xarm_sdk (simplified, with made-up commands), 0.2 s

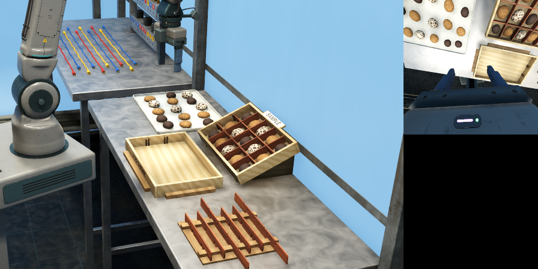R 468 -78 1108, 0 0 -100, -7 -100 0, 77. Base. Camera -679 -1528 1706, 61 68 -41, 76 -65 4
arm.set_servo_cartesian([468.4, -78.0, 1108.0, 180.0, -0.3, -4.2])
arm.set_gripper_position(597)
base.move(0.0, 0.0, 0.0)

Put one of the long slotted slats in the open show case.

arm.set_servo_cartesian([447.5, -122.0, 1092.9, 180.0, -0.3, -13.7])
arm.set_gripper_position(288)
